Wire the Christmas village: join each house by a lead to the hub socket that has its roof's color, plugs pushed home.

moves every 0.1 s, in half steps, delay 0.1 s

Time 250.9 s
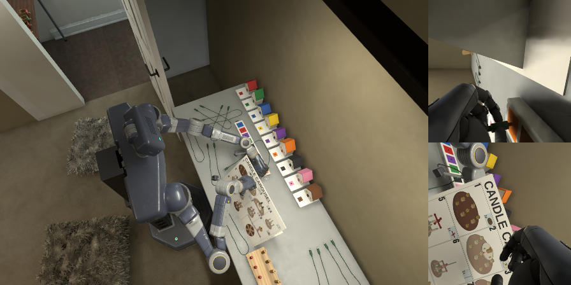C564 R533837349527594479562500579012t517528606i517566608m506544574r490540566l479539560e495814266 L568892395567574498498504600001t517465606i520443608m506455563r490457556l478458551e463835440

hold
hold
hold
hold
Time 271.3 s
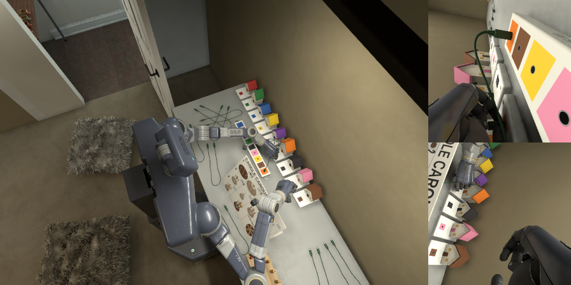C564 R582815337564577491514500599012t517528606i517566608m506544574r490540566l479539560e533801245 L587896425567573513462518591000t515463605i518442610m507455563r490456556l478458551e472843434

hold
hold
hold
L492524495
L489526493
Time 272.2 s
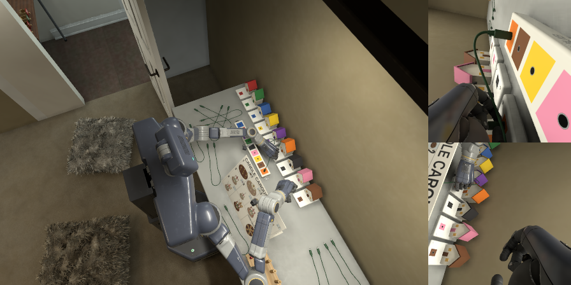C564 R582815337564577491514500599012t517528606i517566608m506544574r490540566l479539560e533801245 L587897425567573514462518590000t514462605i518441610m507455563r490456556l478458551e471844434

L492526503
L494526500
L498526500
L498526496
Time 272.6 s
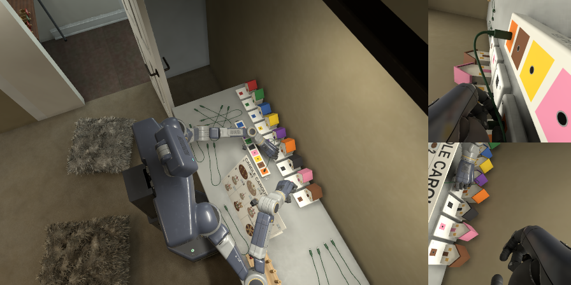C564 R581814337564577491514500599012t517528606i517566608m506544574r490540566l479539560e533801245 L587897425567573513462518591000t514462605i518441610m507455563r490456556l478458551e472843434

L498526494
hold
L494526496
hold
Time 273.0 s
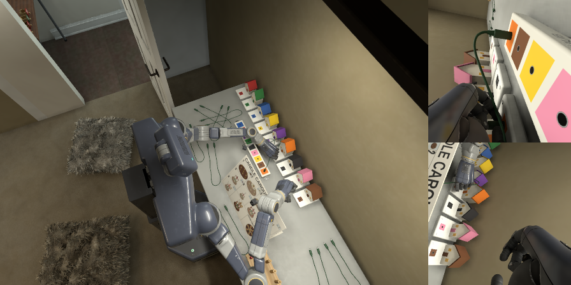C564 R581815337564577491514500599012t517528606i517566608m506544574r490540566l479539560e533801245 L587897425567573514462518591000t514462605i518441610m507455563r490456556l478458551e472843434

hold
hold
L494518496t507475482i507529476
L494512496t506481489i505523483m500500502r500501501l500501501
L496510496t504496498i502507493m500500505r500501504l500501503
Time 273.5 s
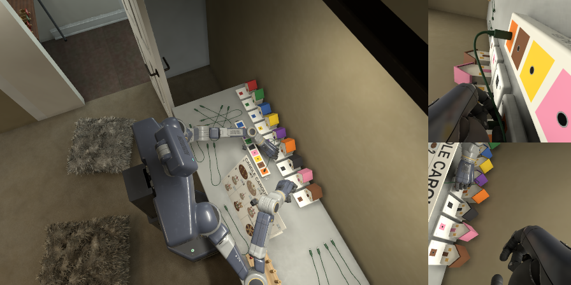C564 R582815337564577491514500599012t517528606i517566608m506544574r490540566l479539560e533801245 L587897425567573514462518591000t514462605i518441610m507455563r490457556l478458551e471844434

L494508496t503508502i499494498m500502508r500502505l501503506
L492506497t503510503i499492498m499501510r500502508l501502507
L490498497t503511503i499491499m499500508r500502508l501501505
L478484496t502509501i499495500m500500503r500501507e475500514
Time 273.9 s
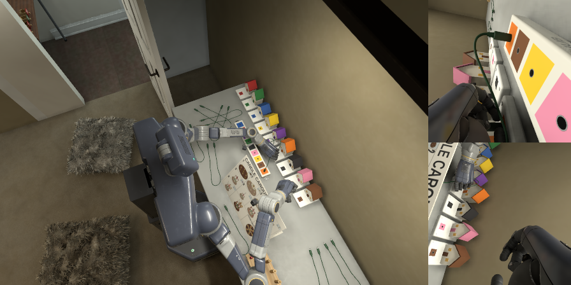C564 R582815337563577491514500599012t517528606i517566608m506544574r490540566l479539560e533801245 L586897424566574513462518591007t516469607i518436608m506457572r490459563l478461557e470844434

L465468493t502506500i500499500m500500502r500500505l500500501
L451454490t500501499i500501500r500500501
L443446488t499498499r500500499
L445450488t499497499r500500498
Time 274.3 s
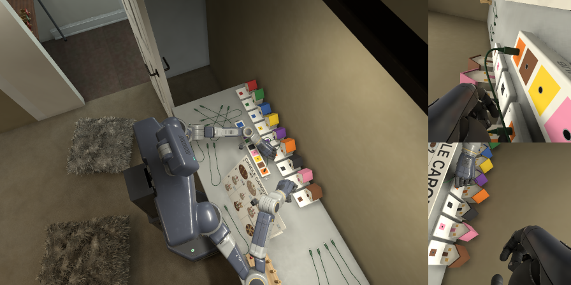C564 R582815337563577491514500599012t517528606i517566608m506544574r490540566l479539560e533801245 L577888422566574514462518591015t518475607i517433608m506457575r490460568l478461559e458846437

L451460490
L465474493e470502502
L480486496t500499500
L490496499
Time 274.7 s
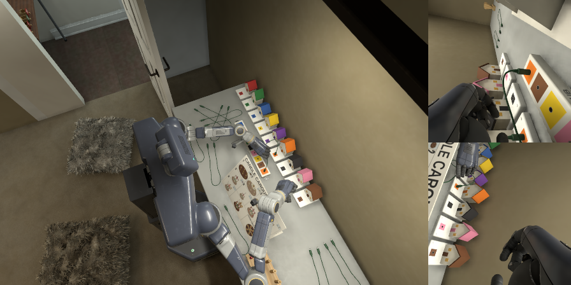C564 R582815337564577491514500599012t517528606i517566608m506544574r490540566l479539560e533801245 L568880420566574514462518591013t517473606i517433608m506457575r490460567l478461559e450848436

L496500500
hold
hold
L489498515494486504500
L478492532489470509500t500497499i500503499m500500499r500500499
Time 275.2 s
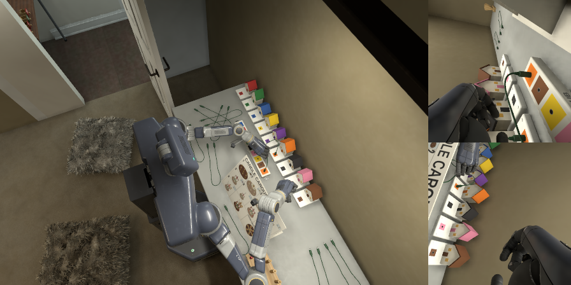C564 R582815337563577491514500599012t517528606i517566608m506544574r490540566l479539560e533801245 L568880421566574514461518590012t517472606i517433608m506457575r490460566l478461559e449848435

L469488544483456513500t500501500i500501500
L464486551477446514500t501496499i501504499m500500498l501499499
L460486557475440512500t500501501i500500501m500499500l501500500
L458488559475436510500
